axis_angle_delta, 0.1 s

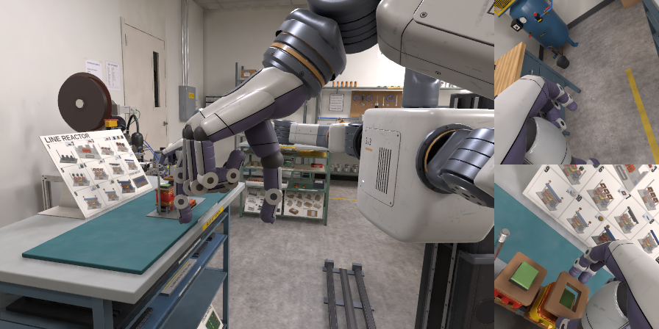R 662 -416 989, 3 -3 -100, 96 -26 4, 51, tips 15 13 124, 24 79 126, 7 79 126, -10 42 59, -22 41 54. L 470 370 1124, 0 0 -100, -100 0 0, 45, tips 15 -6 124, 15 -88 126, 7 -44 74, -10 -40 66, -21 -39 60. Base. Camera 470 664 1223, -6 -98 -18, -100 6 2

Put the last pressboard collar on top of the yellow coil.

right position: 0.0 0.0 -0.2; rotation: -0.62 -0.46 0.63 0.7; gripper: 3.6; thumb: 0.0 0.6 0.0; index: 0.0 -0.2 0.0; middle: 0.0 -0.2 -0.1; ring: 0.0 0.0 0.0; little: 0.0 0.0 0.0
left position: 0.0 0.0 0.0; thumb: 0.0 0.0 0.0; index: 0.0 -0.1 0.0; middle: 0.0 0.0 0.0; ring: 0.0 0.0 0.0; little: 0.0 0.0 0.0
base: 0.0 0.0 0.0
